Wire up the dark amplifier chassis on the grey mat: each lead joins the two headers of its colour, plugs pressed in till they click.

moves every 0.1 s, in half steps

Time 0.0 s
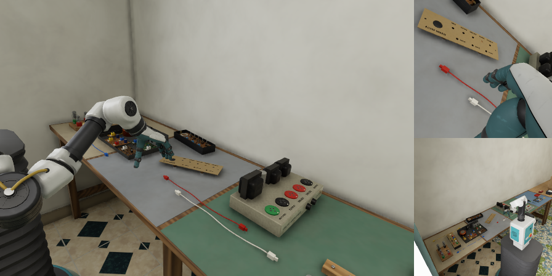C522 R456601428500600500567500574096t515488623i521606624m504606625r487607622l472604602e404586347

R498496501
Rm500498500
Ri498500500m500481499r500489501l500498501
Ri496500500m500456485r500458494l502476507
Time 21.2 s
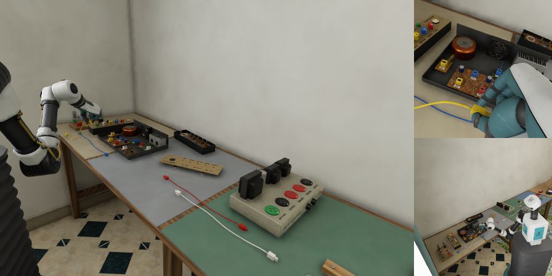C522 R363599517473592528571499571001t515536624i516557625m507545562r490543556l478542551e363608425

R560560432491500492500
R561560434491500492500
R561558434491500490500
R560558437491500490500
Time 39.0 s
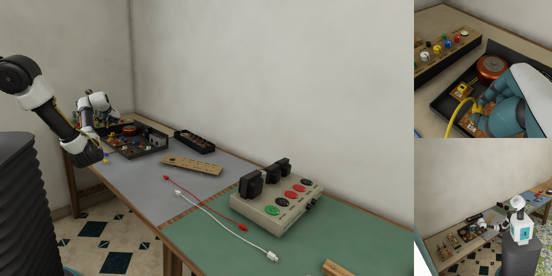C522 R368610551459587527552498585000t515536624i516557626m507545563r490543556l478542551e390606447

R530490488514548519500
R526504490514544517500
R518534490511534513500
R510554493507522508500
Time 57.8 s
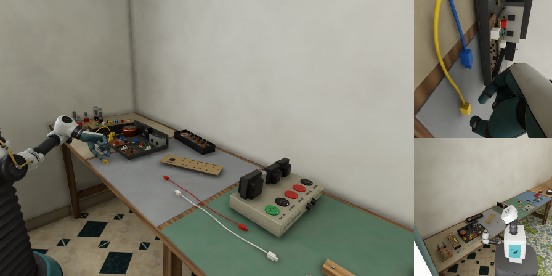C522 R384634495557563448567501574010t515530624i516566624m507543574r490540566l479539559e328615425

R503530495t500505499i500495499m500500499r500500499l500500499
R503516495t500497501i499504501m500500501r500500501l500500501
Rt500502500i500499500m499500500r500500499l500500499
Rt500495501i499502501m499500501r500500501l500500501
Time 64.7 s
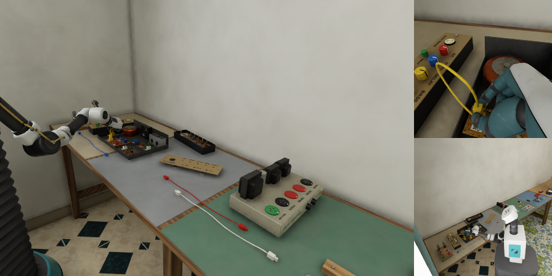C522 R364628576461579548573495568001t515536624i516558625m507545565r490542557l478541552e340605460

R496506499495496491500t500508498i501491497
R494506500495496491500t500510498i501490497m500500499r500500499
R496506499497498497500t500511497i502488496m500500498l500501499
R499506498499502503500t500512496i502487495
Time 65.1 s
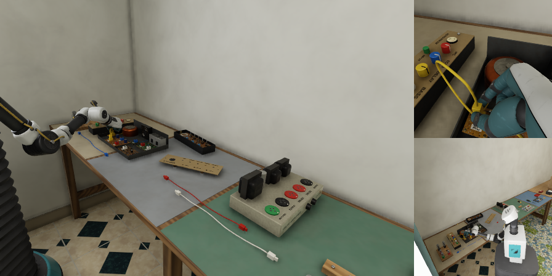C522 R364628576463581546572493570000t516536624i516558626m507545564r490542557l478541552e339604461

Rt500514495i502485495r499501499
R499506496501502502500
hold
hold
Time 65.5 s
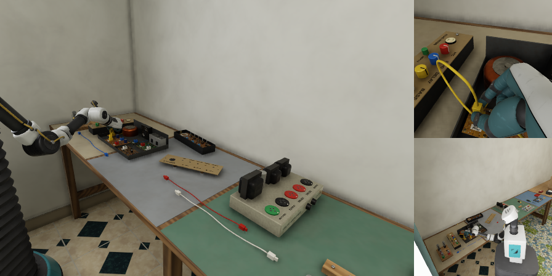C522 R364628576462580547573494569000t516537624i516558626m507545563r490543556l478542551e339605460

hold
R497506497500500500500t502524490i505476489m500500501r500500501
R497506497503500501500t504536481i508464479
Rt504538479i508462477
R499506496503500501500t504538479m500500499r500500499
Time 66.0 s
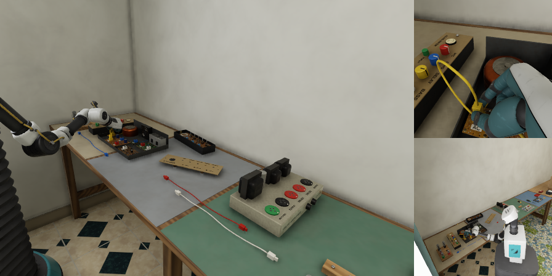C522 R364628576462579548573493568000t517538624i516558625m507545564r490543557l478542551e339605460

R497510497504500501500
R496512495504498501500t504538479i508461476
R497516497
R497518497
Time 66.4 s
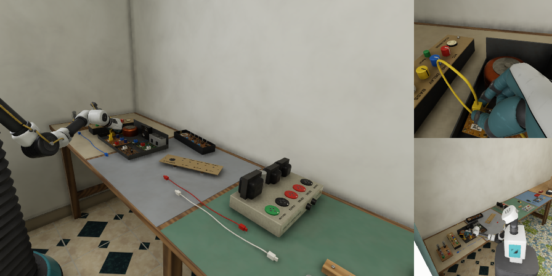C522 R364629575461577550572491569000t517538624i516558626m507545563r490543556l478542551e340605458

R497520497
R497522497
R497526497496498501500
R497528497
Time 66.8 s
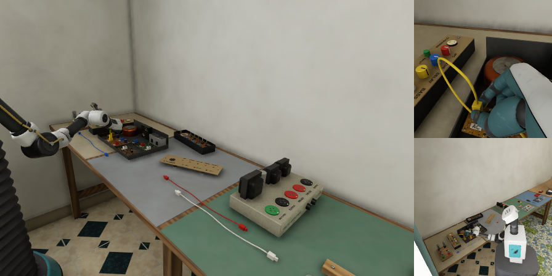C522 R364629575461577551572491569000t518539623i516558626m507545563r490543556l478542551e340605458

R495530497496498501500
R495532497
R495534497
R495538497
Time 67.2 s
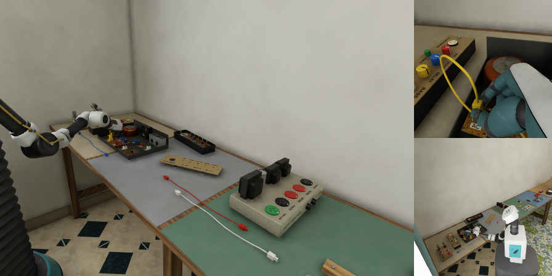C522 R364629575461576551571490570000t519540623i516559626m507545563r490543556l478542551e340605458

hold
hold
hold
R495524497t501535481
R494514495t499525488i505468484m500500502r500499502l500499501
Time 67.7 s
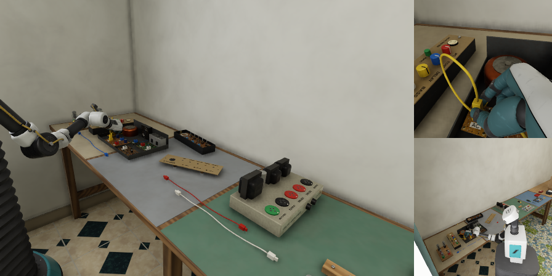C522 R364630575461576551571490570000t520541623i516560626m507545563r490543556l478542551e340605458

R494506495t497505498i502487495m499499507r501496504l501499503
R494500495t495490501i499502499r500498508l501498507
R494500495t495488501i498504499m500499509r500499507l500498504
R494498495t495488501l500499502
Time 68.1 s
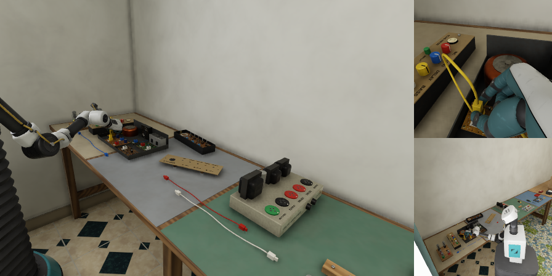C522 R364630575460577549571492570003t517534623i516562625m506543570r490540563l479540557e340606457

R497486499495500504500t497490501i499503500r500500502l500500502
R499472503492500509500t499496501i500501500r500500502
R499466504491500511500t500501500i500499500r500500501
R499468503490500509500t501503500i500499500l500500501
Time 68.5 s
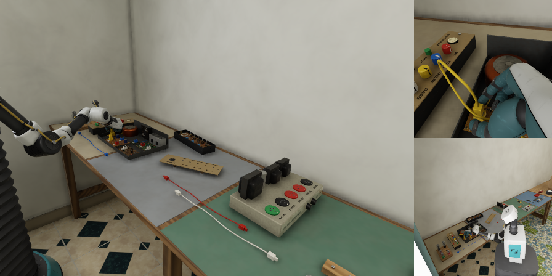C522 R363627575457577546571499570013t514527624i515565625m507543574r490540566l478540558e342604459

R500476500494500506500
hold
hold
R497496499
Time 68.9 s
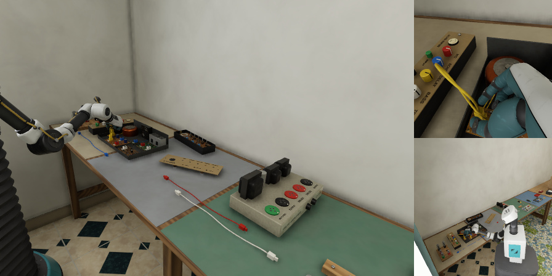C522 R363624575454578544571503570010t515529624i515564625m507543574r490540566l478540559e343603461

Rl501499501
hold
Rt500504500i500495500
hold
Rt500504500i501495500
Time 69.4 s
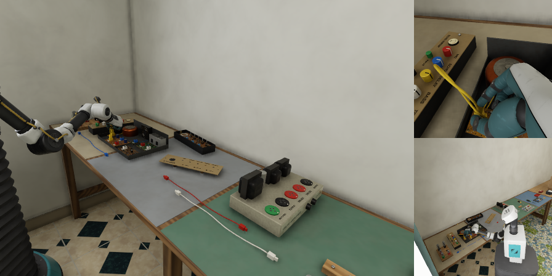C522 R363624575454578544571503570005t515532624i516560625m507543574r490540566l479539560e343603461

Rt500504500i501495500
Rt500504500i501495500
Rt500504500i500495500
Rt500505500i500495500
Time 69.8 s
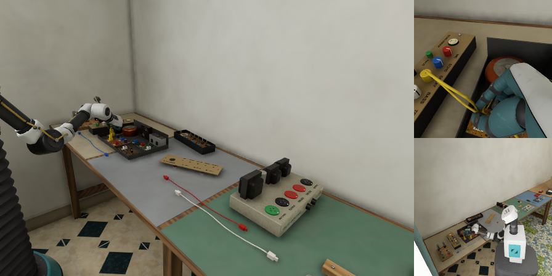C522 R363624575454578544571503570000t515536625i516556626m507543574r490540566l479539560e343603461

Rt500505500i500494500
Rt500506500i501493499
Rt500507499i501492498
Ri501495499
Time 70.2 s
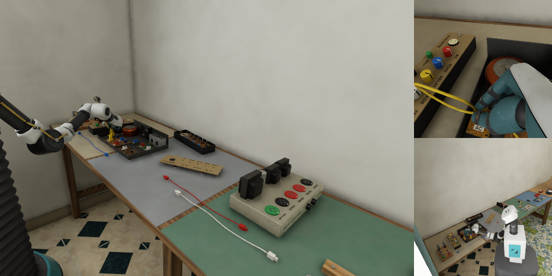C522 R363624575454577544571503570000t514537626i516553626m507543574r490540566l479539560e343603461

Rt501511497i502490497m500500499r500500499l500501499
Rt502516494i503485494m500500497r500500497l500500497
Rt502519493i503481493l501500497
R498498501502498499500m500500497r500500497l501500497
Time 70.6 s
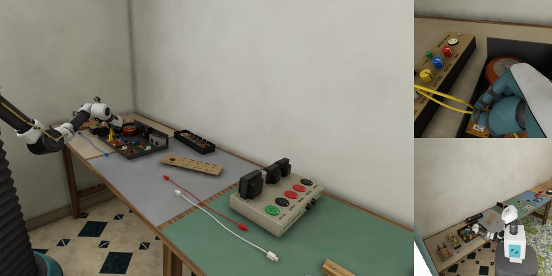C522 R363624575454578544571503570000t515537625i518553626m507543571r490540563l479539557e343603461

R499496503506498498500t501514495i501486495m500500497r500500497l501501497
R499498503506500498500t500511497i500491497m500500497
R498504501504500499500t501513496i501490496m500500497r500500497l500500498
R497508499502500499500t501514496i502488496m500500497r500500497l500500498
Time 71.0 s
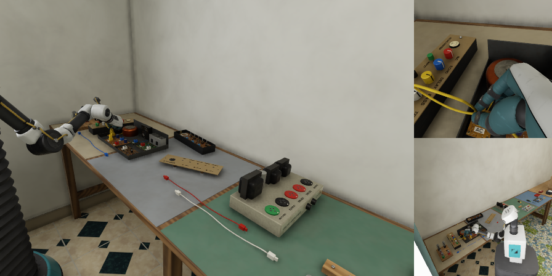C522 R363624576455576546571500570000t514537625i516553626m507543568r490540560l479540554e343603461

R499514498t502516495i503486495m500500497l500500498
R499518498t502517494i503484494m500500497r500501498l500501498
R497524499t501519493i502484493r500501498
R497528499t500515495i500488495m500501498l500501499
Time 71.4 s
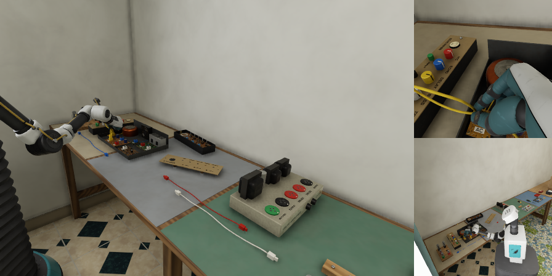C522 R363625576455576547571499570000t515537625i517552626m507543564r490541557l479541552e343603460

R497532499t500512496i500490496m500501501r499502500l500501501
R499536496m500501502r499501502l500500502
R499540496m500500503
R499544496t501512497r500500502
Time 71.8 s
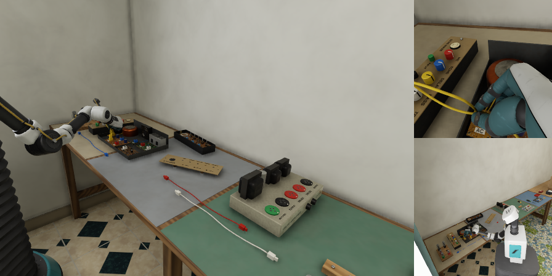C522 R363625576455575548571497570000t515536625i517552626m507544566r490542559l478541554e343603460

R499548496
hold
hold
hold
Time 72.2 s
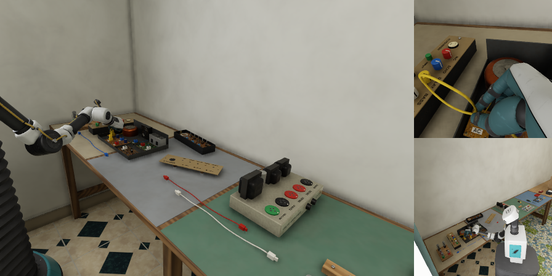C522 R365626576455575548571497570000t515535626i517552626m507544567r490542560l478541554e343603460

hold
R491540497
R491538497i501491497m500500501l501499501
R492528496t500508498i500497499m500500503r500500502l500500502
R492516494t500497498i499508500m500499505r500498503l500500503
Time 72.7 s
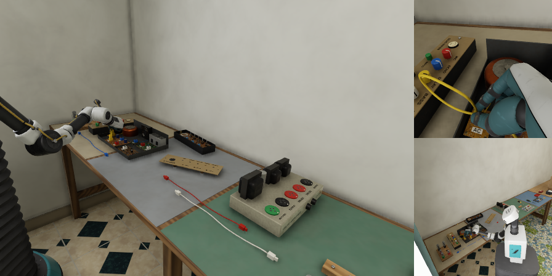C522 R364626576455575548571498570000t515535626i516552626m507544569r490542561l478540555e343603460

R492508494t500490499i499518501m499500506r500498504l500500503
R492500494t500488499i499517499r500498504
R494496495i498517500m500500502r500500502l500500502
R497486499t500496500i499506499m500500501r500500502
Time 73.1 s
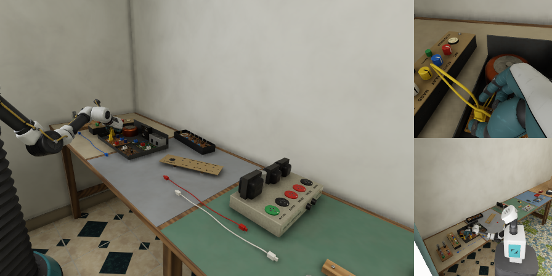C522 R364627575455576546571500570018t515524624i515571625m506544574r490540565l478540558e343604459

R500480494i499500500r500501501
R505468490l501499501
R512452484i500498500
R517436482
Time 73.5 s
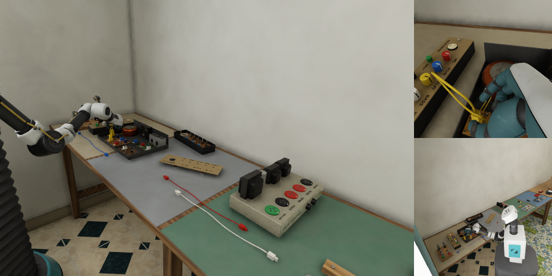C522 R365620573455576546571500570018t515524624i515570625m506544574r490540566l479539559e345603458

R520422477
R521414474
R519418475
R517430480
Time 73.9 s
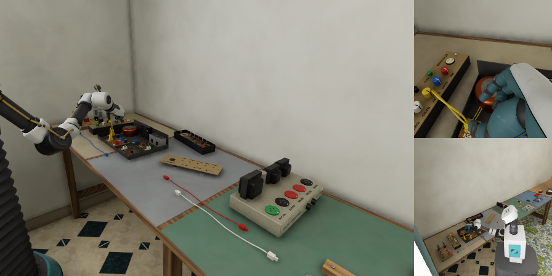C522 R370605569455576546571500570018t515524624i515570625m506544574r490540566l479539559e354599456

R511456488
hold
hold
hold
hold
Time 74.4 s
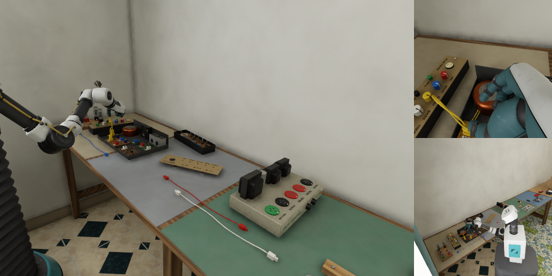C522 R371601568455576546571500570018t515524624i515570625m506544574r490540566l479539559e357597456

R497496497
hold
hold
hold
B501496502
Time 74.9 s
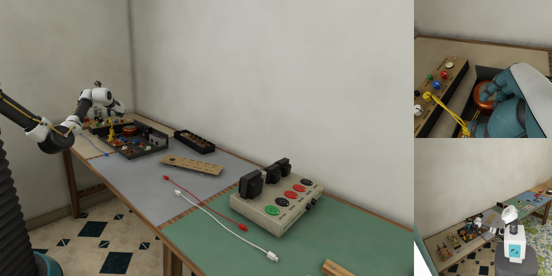C522 R371601568455576546571500570018t515524624i515570625m506544574r490540566l479539559e357598456

B506485507
B512470514
B516457519
B518452521
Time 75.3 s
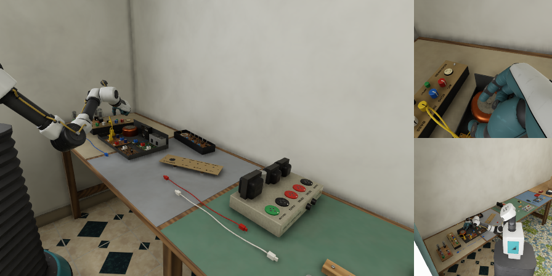C522 R378601576453577544568500573018t515524624i515570625m506544574r490540566l479539559e367597462

B517456519
R495496497 B512468514
B506484508
hold
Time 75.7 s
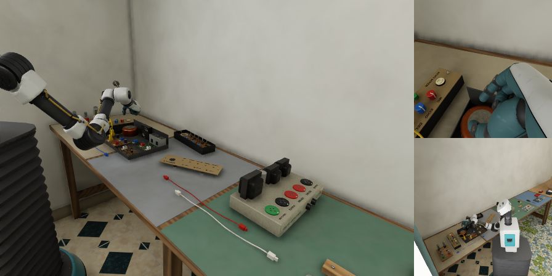C522 R386602584451576542565500576018t515524624i515570625m506544574r490540566l479539559e380598470

hold
hold
hold
hold
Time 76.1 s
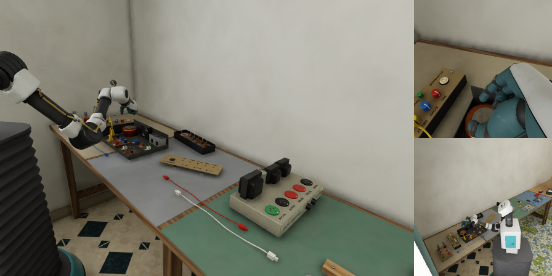C522 R384601583451576542565500576018t515524624i515570625m506544574r490540566l479539559e379598470

hold
hold
hold
hold
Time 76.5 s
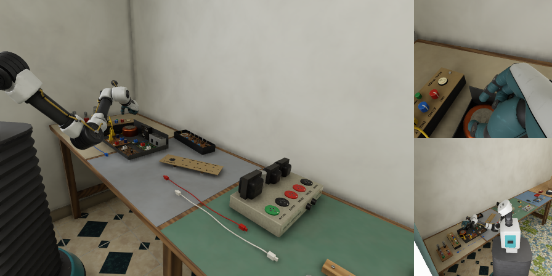C522 R384601583451576542565500576018t515524624i515570625m506544574r490540566l479539559e380598470

hold
R489494499497488497500
R478490503493476492500
R462484506491462486500
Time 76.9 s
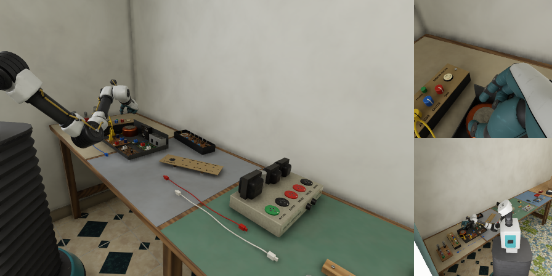C522 R382601583450579535557500582018t515524624i515570625m506544574r490540566l479539559e380597472

R451482505490452482500
R447482504491446480500
R445482505491444478500
R446482507493444477500
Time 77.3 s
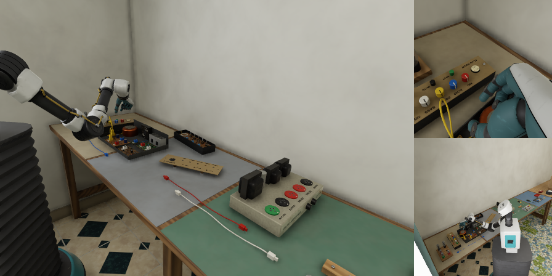C522 R373599583452586515529500596018t515524624i515570625m506544574r490540566l479539559e376593481

R445482505495446477500
R447486504499446477500
R444490503501444477500
R444494503503444476500
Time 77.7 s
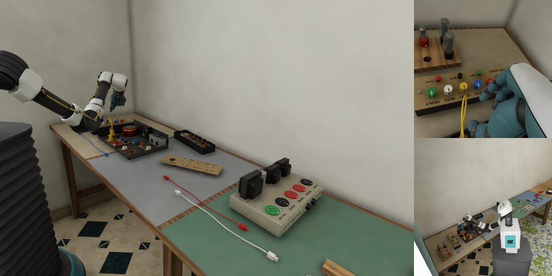C522 R362597584466594496487500599018t515524624i515570625m506544574r490540566l479539559e368589492

R444498501505446475500
R444500501505446477500
R444500501508446479500
R444498501510446480500
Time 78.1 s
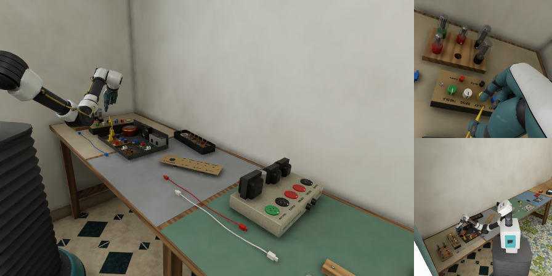C522 R352598584483598491452500588018t515524624i515570625m506544574r490540566l479539559e359586499

R445500499512446479500
R445502499515446481500
R445508499515446482500
R445510499518444484500
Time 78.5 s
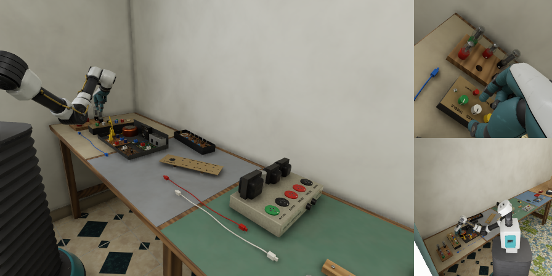C522 R343599585496600496427500568018t515524624i515570625m506544574r490540566l479539559e350585502

R447510498519444486500
R446510496519446488500
R446510496522446491500
R446512496523446493500
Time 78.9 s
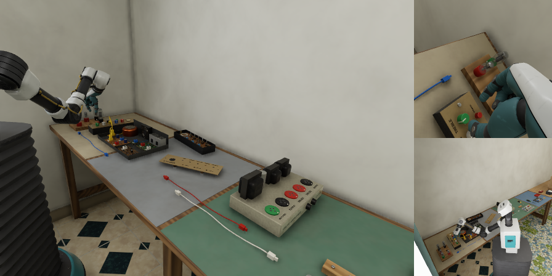C522 R332602585504599512405500532018t515524624i515570625m506544574r490540566l479539559e342585503

R448514496523444493500
R449518497522444495500
R451522497523446499500
R451526497523446501500
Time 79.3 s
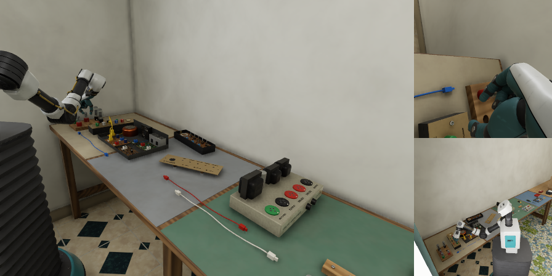C522 R322606585499596528400500496018t515524624i515570625m506544574r490540566l479539559e337585503

R453528496524446503500
R453528498522446503500
R451528499523446505500
R456530499521448508500
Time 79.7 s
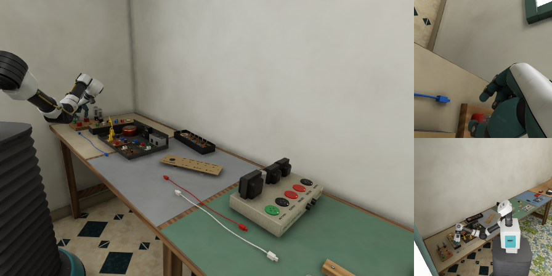C522 R312612585483590539408500460018t515524624i515570625m506544574r490540566l479539559e334584503

R462532500518454509500
R473540500511468507500
R485544499508482504500
R492532496
